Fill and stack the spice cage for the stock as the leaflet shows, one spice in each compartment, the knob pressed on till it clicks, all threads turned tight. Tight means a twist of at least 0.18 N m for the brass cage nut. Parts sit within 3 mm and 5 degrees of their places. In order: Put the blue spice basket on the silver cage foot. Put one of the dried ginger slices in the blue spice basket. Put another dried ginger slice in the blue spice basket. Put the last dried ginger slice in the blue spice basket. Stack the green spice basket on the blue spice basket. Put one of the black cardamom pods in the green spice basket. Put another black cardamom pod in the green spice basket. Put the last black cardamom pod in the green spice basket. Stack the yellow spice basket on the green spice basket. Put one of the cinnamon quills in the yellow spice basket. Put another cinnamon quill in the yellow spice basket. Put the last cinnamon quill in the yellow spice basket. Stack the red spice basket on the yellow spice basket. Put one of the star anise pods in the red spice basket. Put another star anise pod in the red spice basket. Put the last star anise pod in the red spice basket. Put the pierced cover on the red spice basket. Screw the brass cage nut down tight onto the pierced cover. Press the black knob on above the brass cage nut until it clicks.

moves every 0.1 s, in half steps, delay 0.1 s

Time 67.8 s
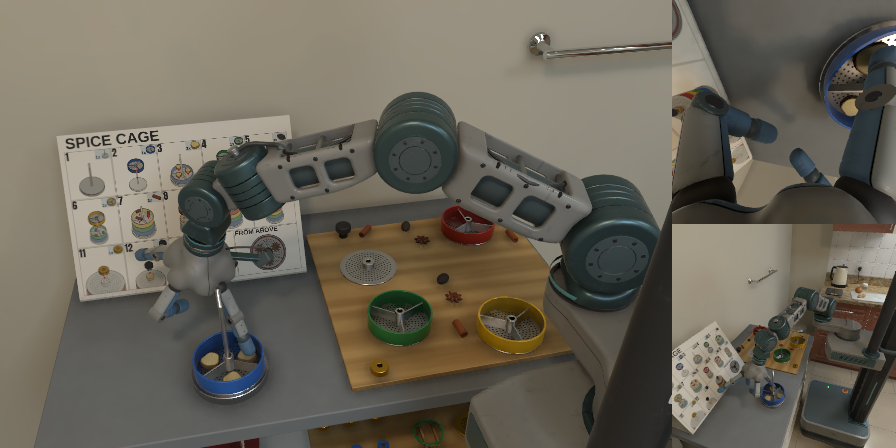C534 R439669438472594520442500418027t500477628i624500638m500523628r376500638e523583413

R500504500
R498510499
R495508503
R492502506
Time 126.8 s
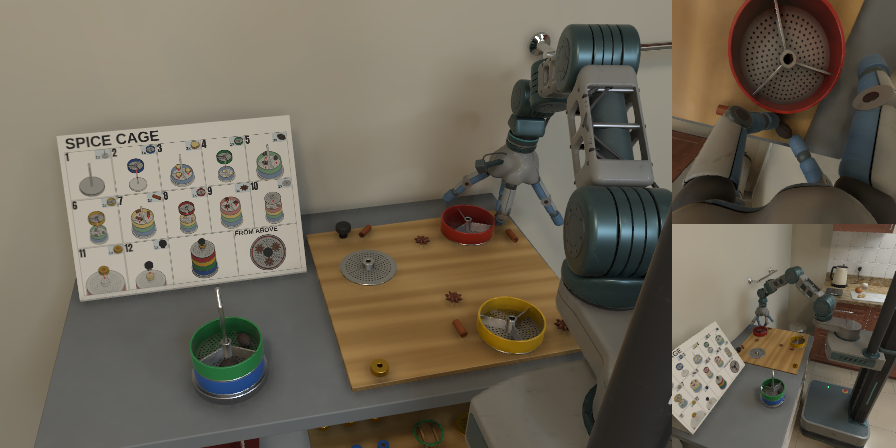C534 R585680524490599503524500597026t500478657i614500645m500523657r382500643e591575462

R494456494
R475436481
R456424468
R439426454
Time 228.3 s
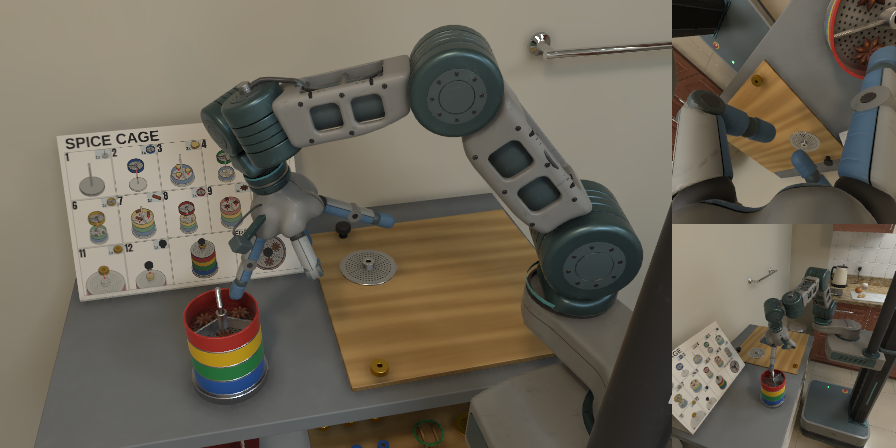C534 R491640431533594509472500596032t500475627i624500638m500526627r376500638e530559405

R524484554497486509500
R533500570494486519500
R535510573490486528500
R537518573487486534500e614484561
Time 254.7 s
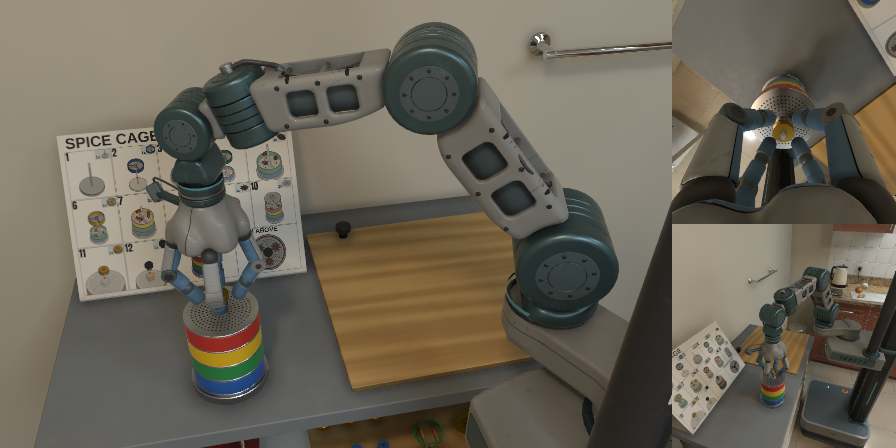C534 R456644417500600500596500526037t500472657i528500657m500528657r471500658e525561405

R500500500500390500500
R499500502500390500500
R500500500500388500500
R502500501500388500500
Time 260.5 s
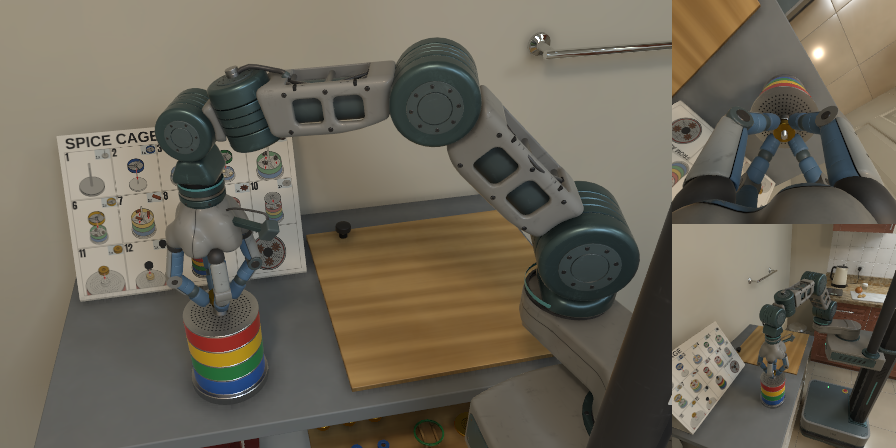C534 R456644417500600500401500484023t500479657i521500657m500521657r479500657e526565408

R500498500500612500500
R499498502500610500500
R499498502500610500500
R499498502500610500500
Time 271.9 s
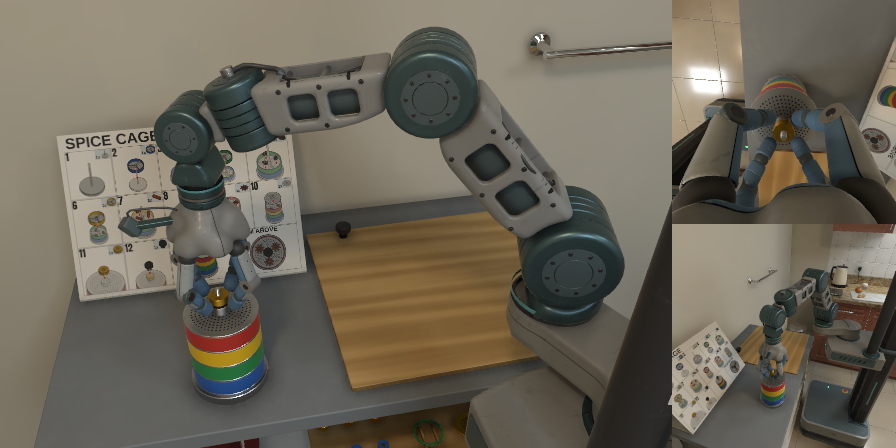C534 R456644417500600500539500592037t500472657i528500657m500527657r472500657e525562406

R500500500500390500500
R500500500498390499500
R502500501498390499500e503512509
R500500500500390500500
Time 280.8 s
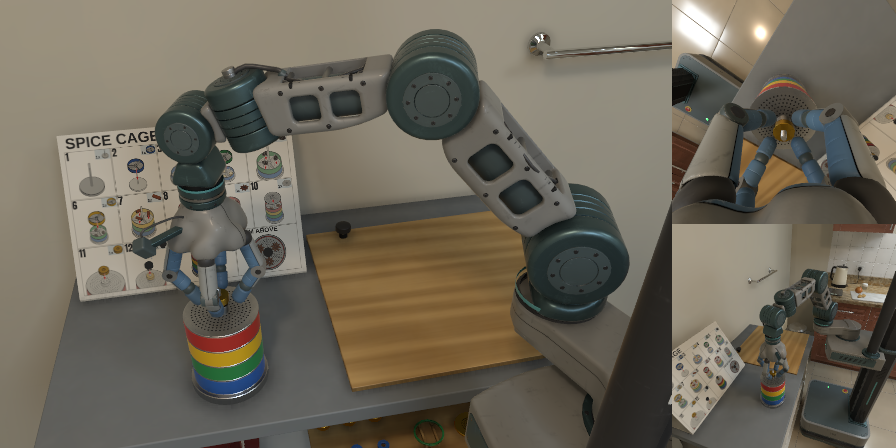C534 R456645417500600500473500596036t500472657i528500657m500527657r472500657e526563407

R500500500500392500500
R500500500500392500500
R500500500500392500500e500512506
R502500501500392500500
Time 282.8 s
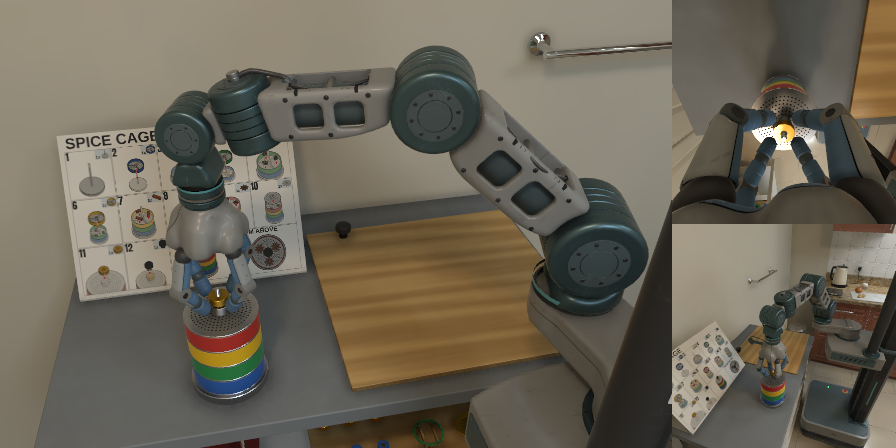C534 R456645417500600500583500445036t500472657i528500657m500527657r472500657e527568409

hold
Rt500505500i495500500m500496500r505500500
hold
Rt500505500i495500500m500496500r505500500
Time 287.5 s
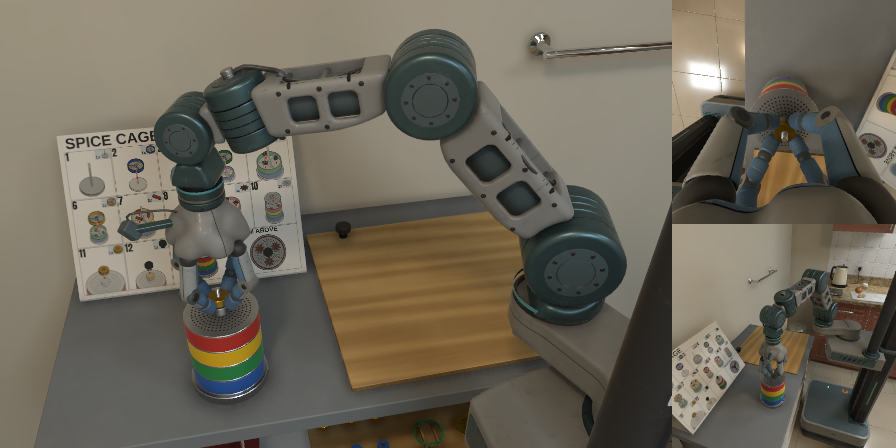C534 R456645416500600500543500590024t500480657i522500657m500523657r479500657e525563406

hold
R501500503500524500500
R501500503500548500500
R502500501500558500500
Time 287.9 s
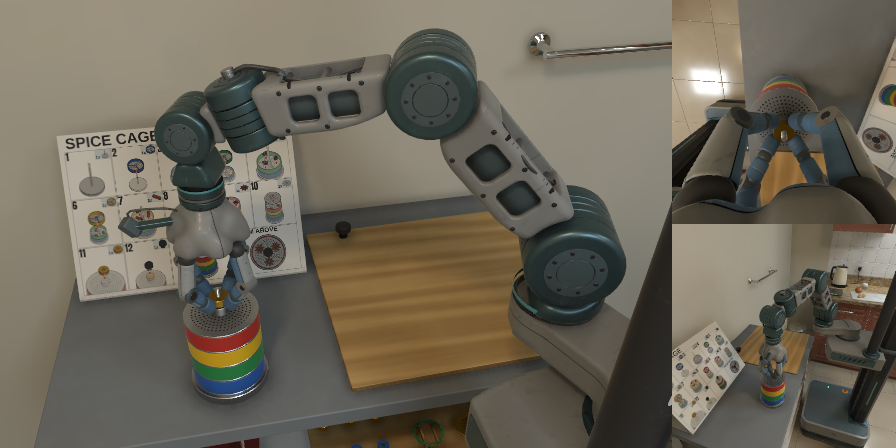C534 R456645417500600500554500584023t500479657i521500657m500521657r479500657e525562406

R500500500500556500500
R500500500500536500500
hold
hold
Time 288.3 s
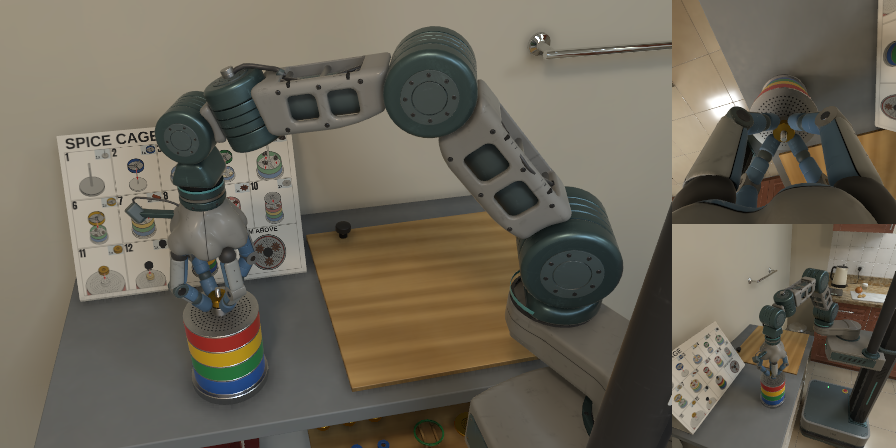C534 R456645417500600500577500564023t500479657i521500657m500521656r479500657e525562406

hold
Rt500510495m500488494
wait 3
Rt500505498i493500497m500494497r507500497
R500502500t500500501i499500500m500499500r499500500
R500502500500504500500t500498500i502500500m500502500r498500500
Rt500496500i504500500m500504500r496500500
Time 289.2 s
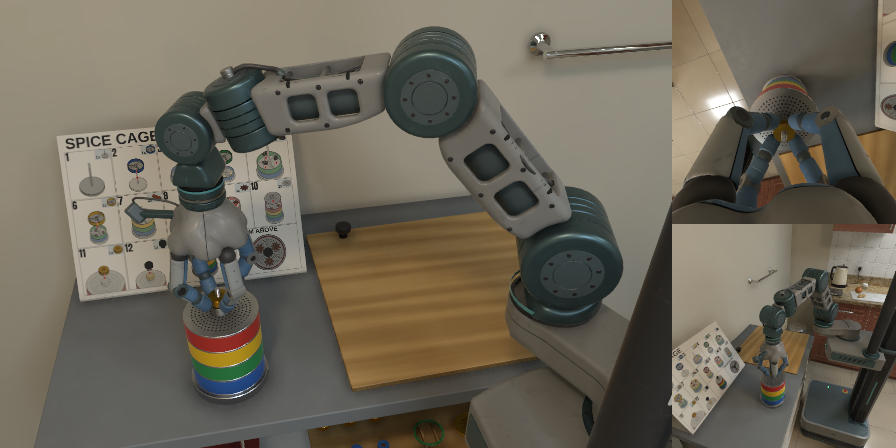C534 R456645417500600500577500564025t500478658i522500657m500522657r478500657e525562406

Rt500493499i507500500m500507500r494500500
Rt500493500i507500500m500507500r494500500
Rt500496500i504500500m500504500
hold
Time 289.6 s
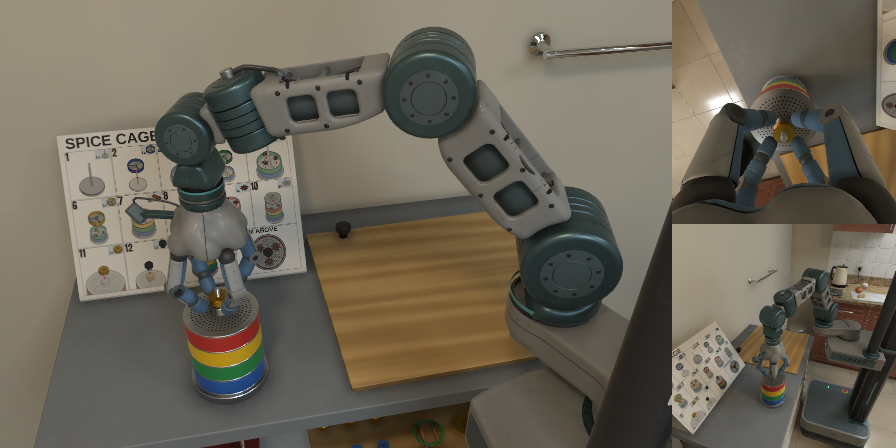C534 R456645417500600500578500563039t500471657i529500657m500529657r472500657e525562406

hold
hold
R502476501t500488500i513500500m500512500r488500500
R503452505500498500500t500486500i514500500m500514500r486500500
R509444518500490500500r489500500
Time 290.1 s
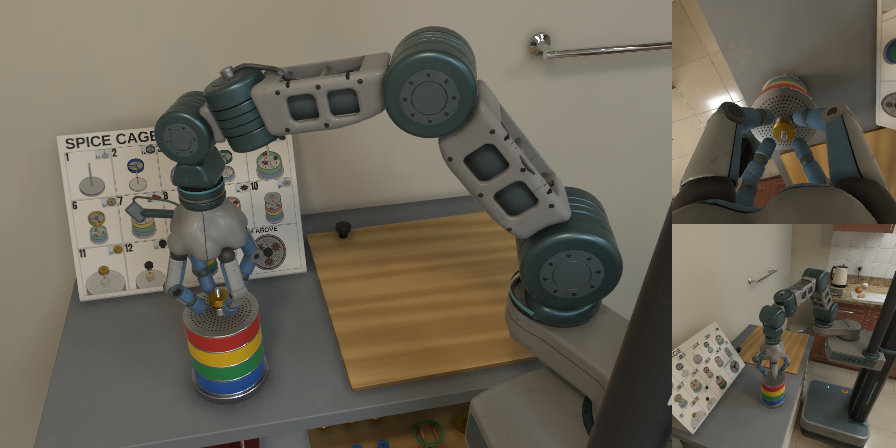C534 R456643417500600500578500563045t500468657i532500657m500532657r468500657e525561406

R516448535500484500500t500496500m500505500
R529452558500480500500
R539458578500478500500
R545468591500478500500
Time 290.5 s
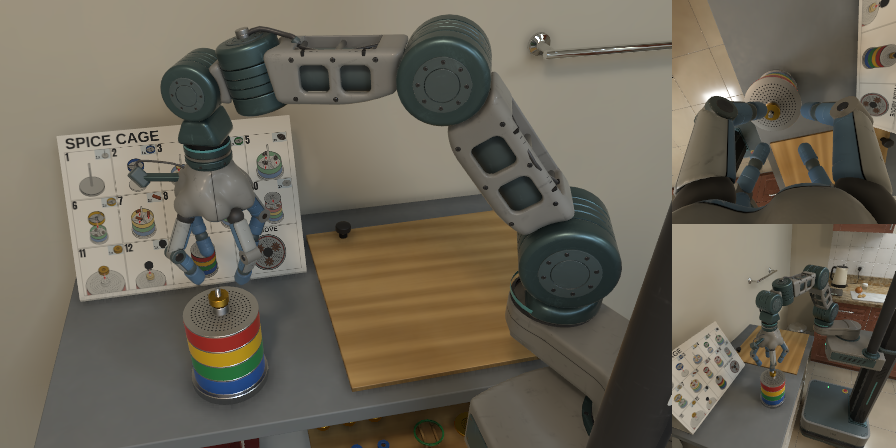C534 R460631426499600500569500572066t500457657i543500657m500543657r457500657e532558410

R545476593501480498500
R544480595501480498500
R547486594500480500500
R548490596500480500500
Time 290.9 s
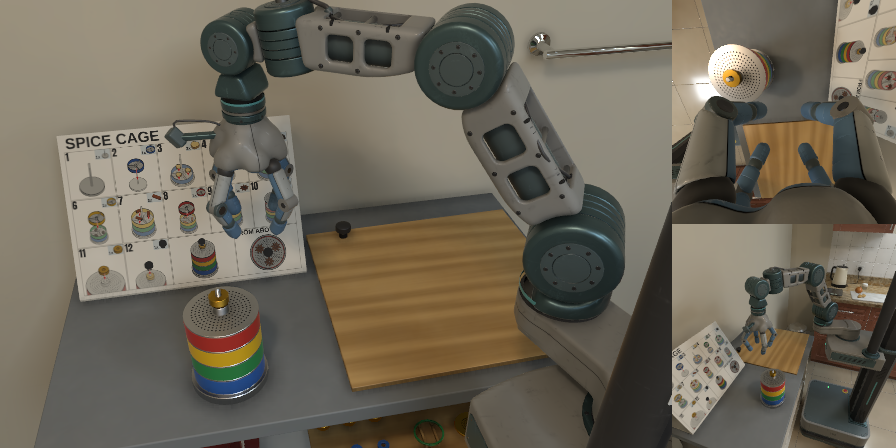C534 R469626444500600500558500581067t500457657i543500657m500543657r457500657e536558416

R548492596500480500500
R544496595500480500500
R546498596500480500500
R546504596500480500500
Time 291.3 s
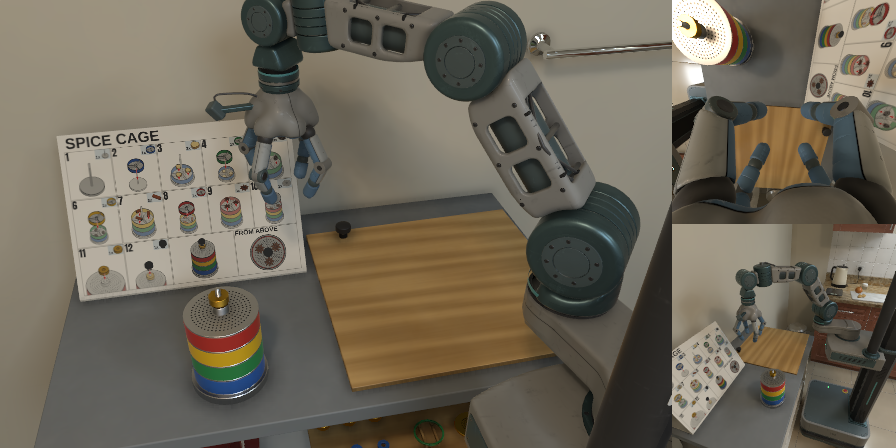C534 R480624467500600500543501590067t500457657i543500657m500543657r457500657e541561428

R547508594500480500500
R547512594502480501500
R547518594502480501500
R543528592500480500500
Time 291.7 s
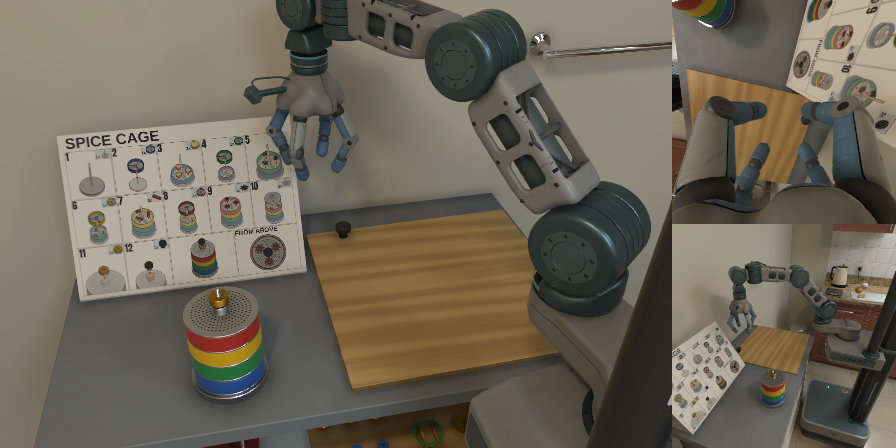C534 R491626487500600500529500596067t500457657i543500657m500543657r457500657e543568439

R540540587500480500500
R536552575500480500500
R530564563502482501500
R518580540502486501500
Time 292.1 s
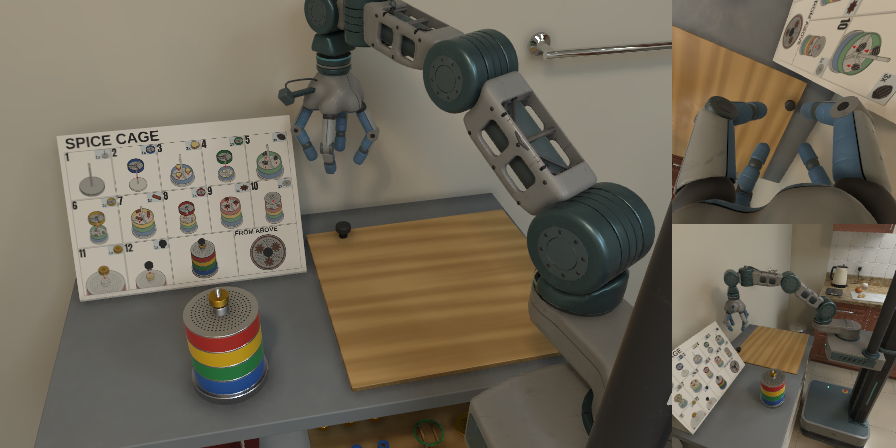C534 R498634503500600499516501599067t500457657i543500657m500543657r457500657e544575448

R506592519502490501500
R501596504
R499592502
R500576500
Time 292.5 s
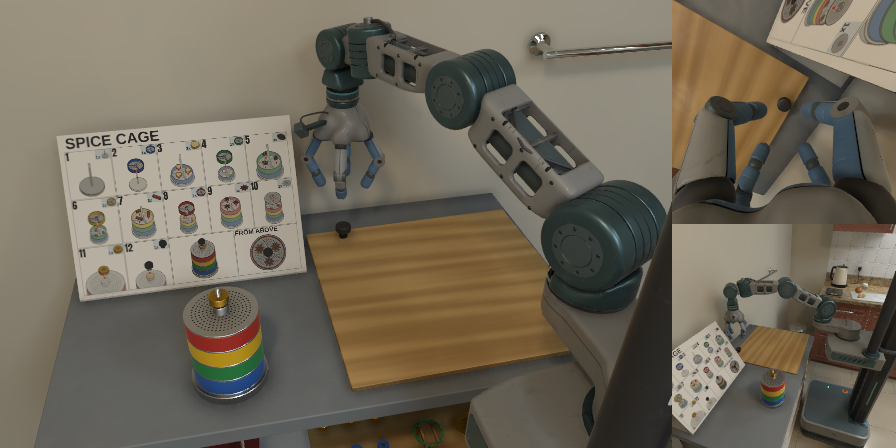C534 R501653509500600500508500600067t500457657i543500657m500543657r457500657e545583452

R499556497
R499530497
hold
hold
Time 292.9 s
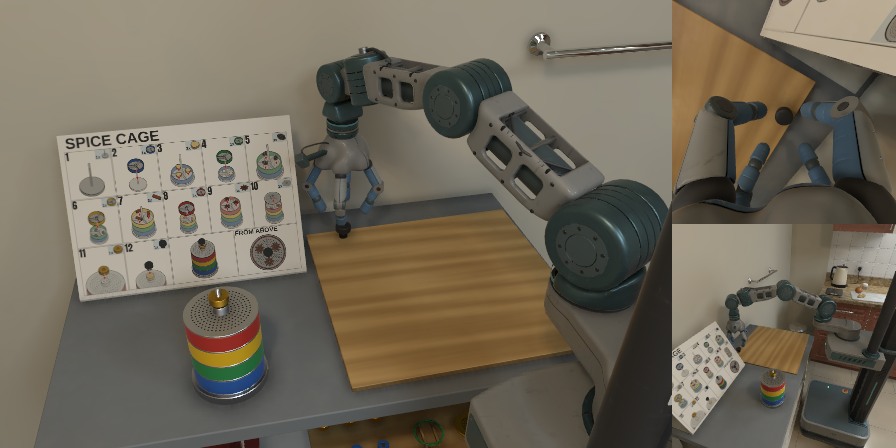C534 R501666509500600500508500600067t500457657i543500657m500543657r457500657e545586453

hold
R500516500500502500500t500512500i488500500m500489500r512500500
R500532500500504500500
R500540500500504500500t500507500i493500500m500493500r507500500
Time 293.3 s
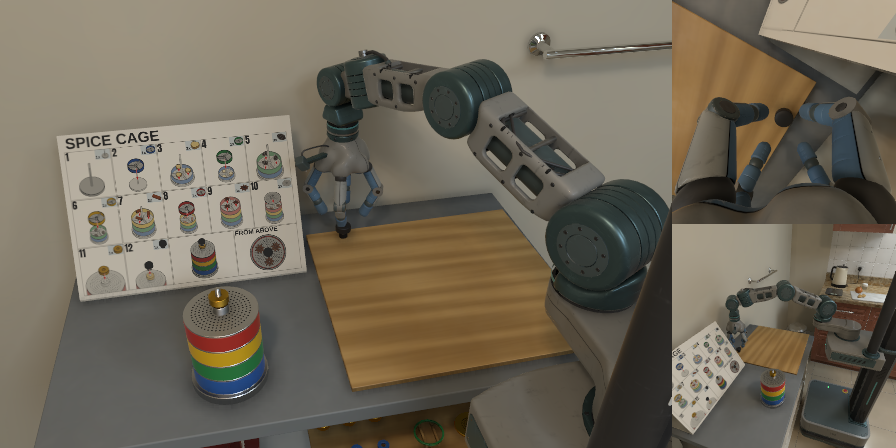C534 R501669508500600500510500600050t500466658i535500657m500535657r465500657e545588454

R500538500t500507498i489500497m500490497r511500497
R500534500t500502500i498500500m500497500r502500500
R500526500t500506498i490500497m500491498r510500497
R500514500t500499501i502500501m500501502r498500501
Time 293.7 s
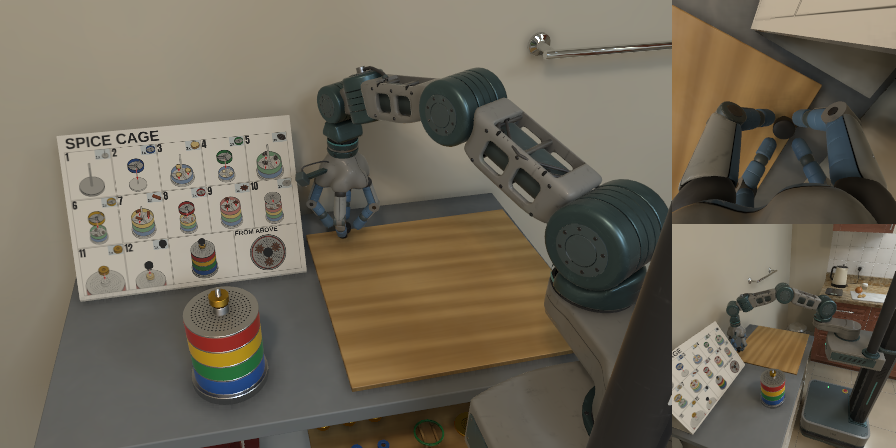C534 R501676509500600500511500599039t500471657i529500656m500529656r471500656e544590454

hold
hold
Rt500504500i497500501m500496500r503500501
Rt500505500i496500501m500495500r504500501
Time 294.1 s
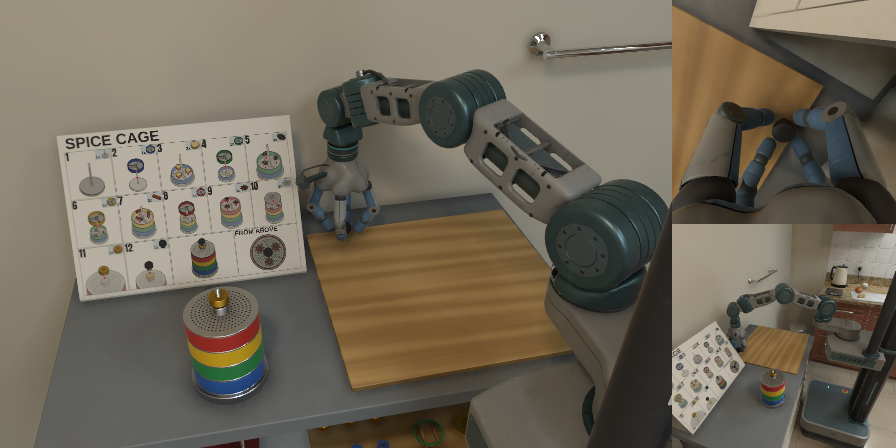C534 R501677508500600500511500599039t500471657i529500657m500529657r471500657e544591455

Rt500505500i496500500m500495500r504500500
Rt500505500i495500500m500495500r505500500
Rt500505500i495500500m500495500r505500500
Rt500501500i495500500m500499500r505500500
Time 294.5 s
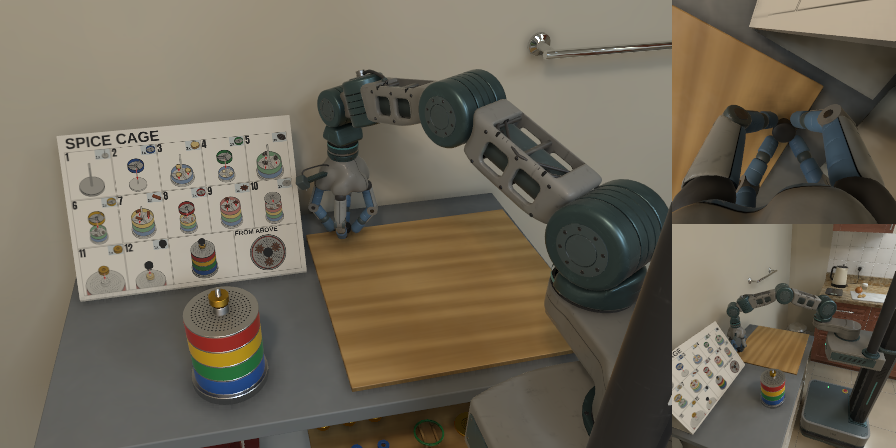C534 R501677508500600500511500599028t500476658i524500658m500524658r476500658e544591455

Rt500504499i495500498m500494498r505500498
Rt500511494i484500491m500483491r516500491
Rt500518491i474500485m500473485r526500485
Rt500520489i471500483m500470482r529500483
Rt500519490i472500484m500471483r528500484
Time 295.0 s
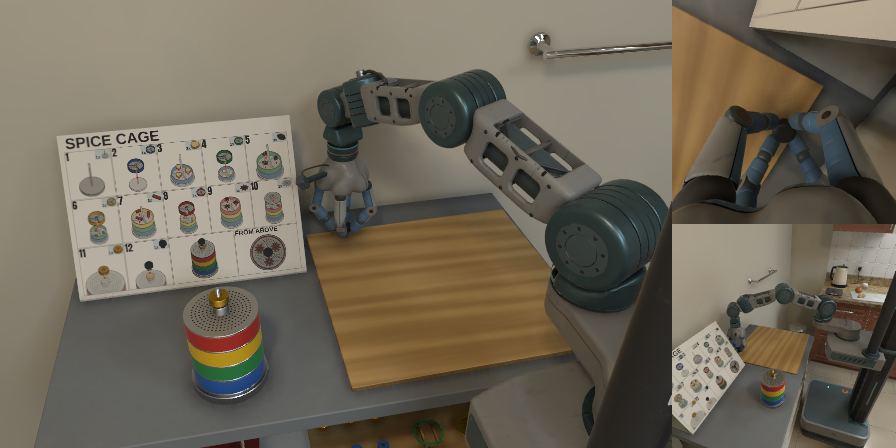C534 R501677508500600500511500599024t500479657i522500657m500522657r478500657e544591455

hold
hold
R500476500
R500448500
R501422496
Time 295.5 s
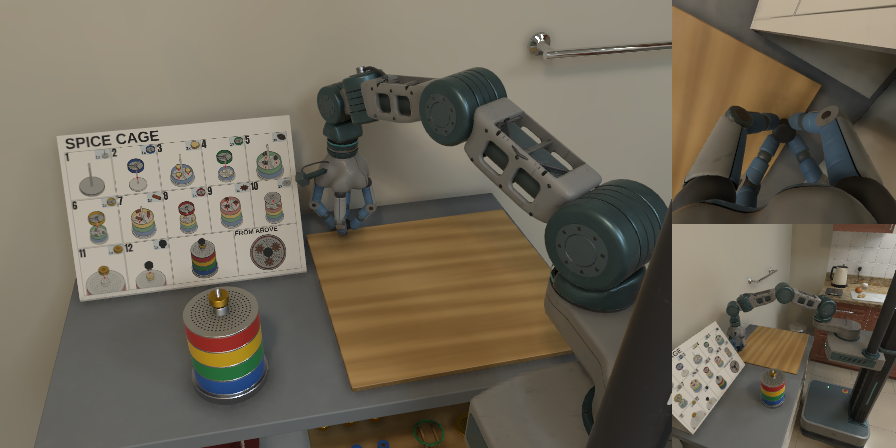C534 R501674509500600500511500599024t500479657i522500657m500522657r478500657e544590454

R501408492
R501404473e516450476
R502410450e522438465
R501420429e526434454
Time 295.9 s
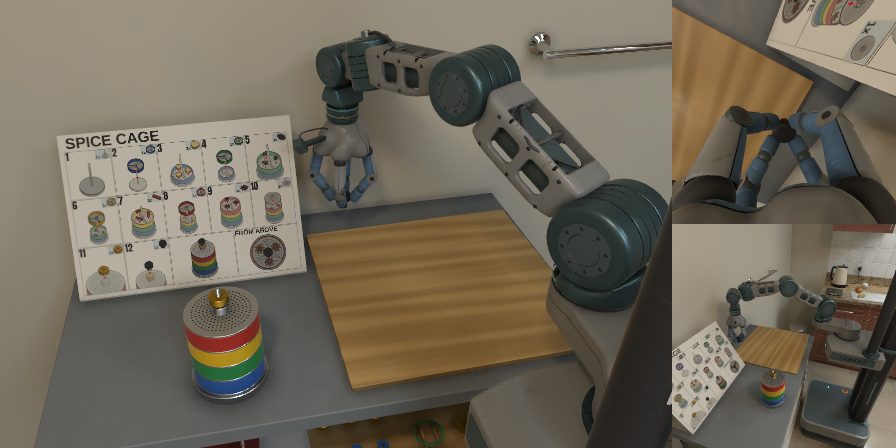C534 R501655504499600501510500599024t500479657i522500657m500522657r478500657e547580451

R496430417
R491442408
R486448403
R479456400
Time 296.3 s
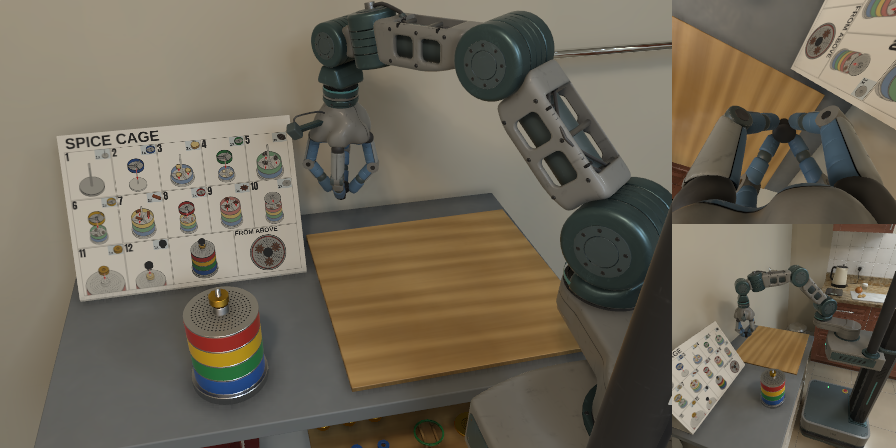C534 R500640486499600501510499599024t500479657i522500657m500522657r478500657e552566439

R474460401
R468464401
R464468399
R457472401
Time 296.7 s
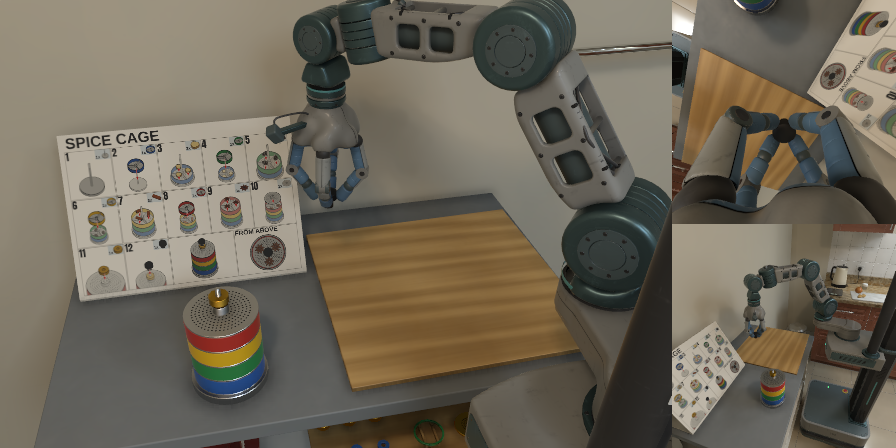C534 R494632465499600501511499599024t500479657i522500657m500522657r478500657e554558428

R452476404
R445480406
R442482407
R437486411
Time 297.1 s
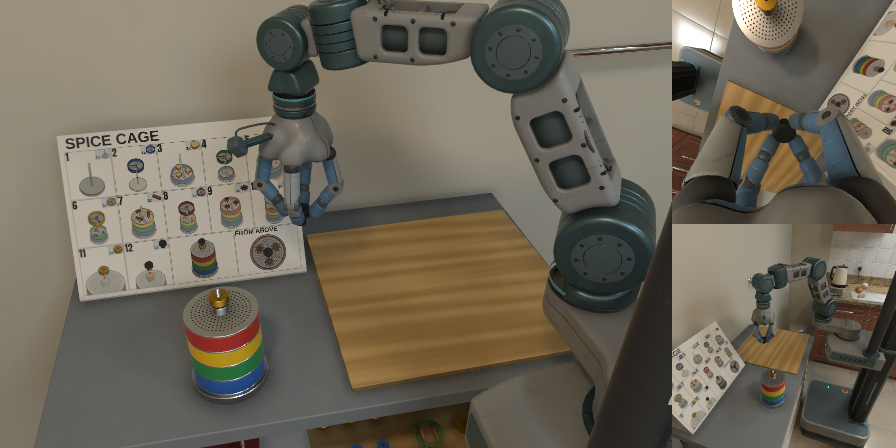C534 R481626442500600500511500599024t500479657i522500657m500522657r478500657e549555417

R432488414
R426496418
R424504424e437524475
R427516435
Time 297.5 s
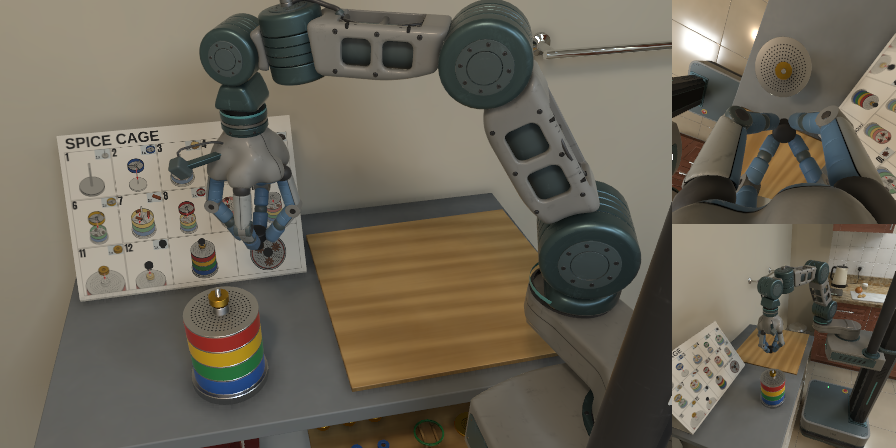C534 R466625424500600500511500599024t500479657i522500657m500522657r478500657e536558410

R437526449
R458534469
R480536485
R497522497
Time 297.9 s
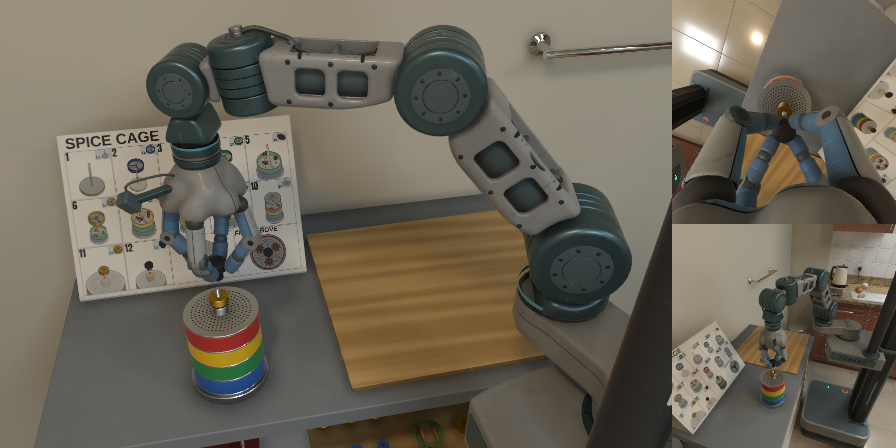C534 R456631417500600500511500599024t500479657i522500657m500522657r478500657e528562407

R500508500
hold
hold
R499502502
R499504502
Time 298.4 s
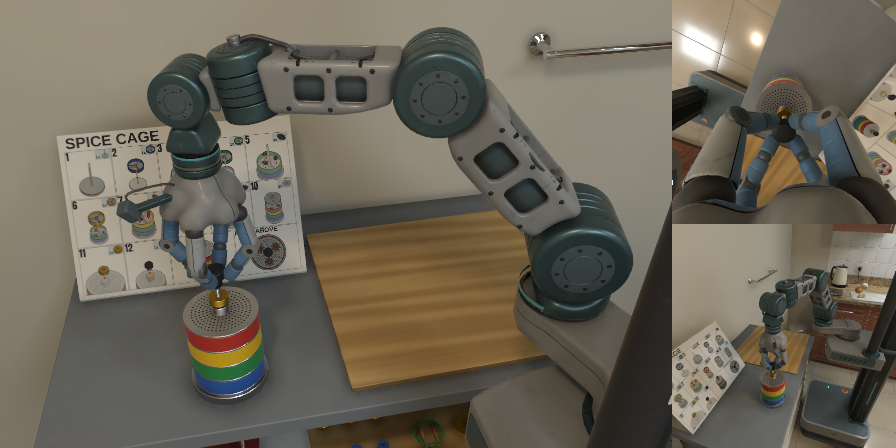C534 R456633417500600500511500599024t500479657i522500657m500522657r478500657e527562407

R499508502
R502510501
R502512501
R500512500
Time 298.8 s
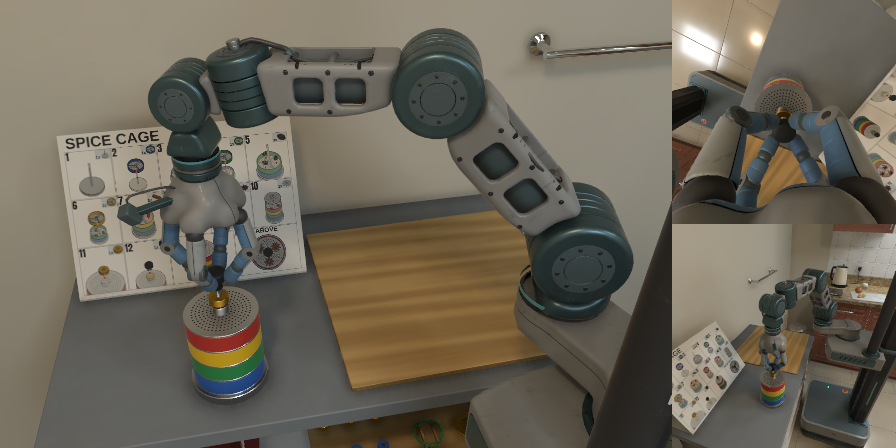C534 R456635417500600500511500599024t500479657i522500657m500522657r478500657e527563407

hold
hold
hold
R500506500
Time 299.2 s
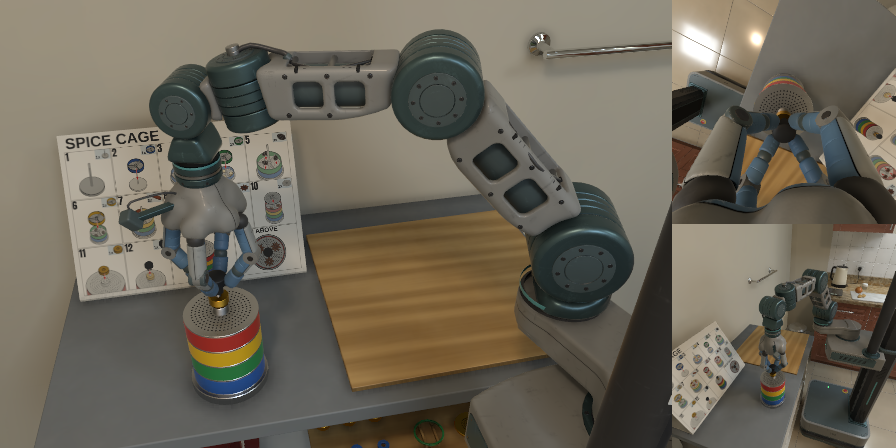C534 R456636417500600500511500599024t500479657i522500657m500522657r478500657e527563407

R500512500
R502514501
R500514500
R500520500t500518491i472501484r528501484
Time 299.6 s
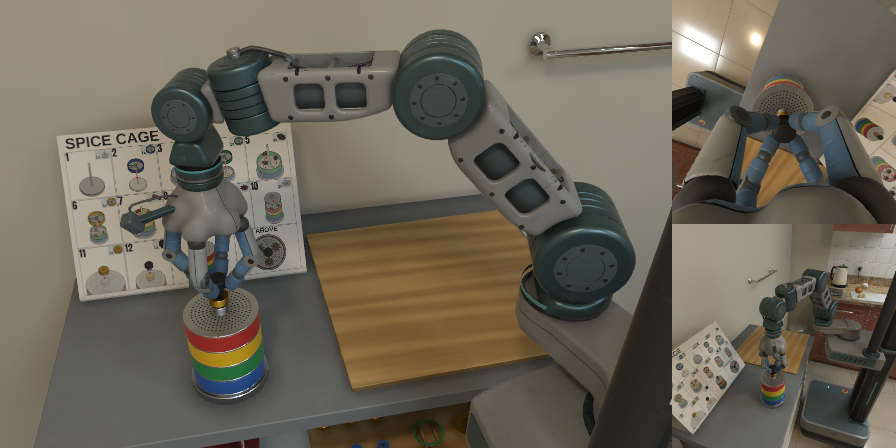C534 R456638417499600500511500599024t500479657i522500657m500522657r478500657e527563407

R500524500
R500524500
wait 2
R500514500
R500506500
